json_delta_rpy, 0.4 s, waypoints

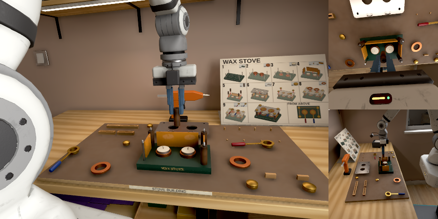R 491 -56 162, 0 0 -100, 14 -99 1, 16. Base. Camera -13 -204 329, 90 33 -30, 32 -94 -6

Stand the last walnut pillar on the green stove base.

{"arm": {"position": {"x": -70.2, "y": 79.3, "z": -11.3}, "rotation": {"roll": 0.2, "pitch": 0.1, "yaw": 0.0}, "grip": 0.00}, "base": {"forward": -0.1, "left": 0.0, "turn_left": 0.0}}
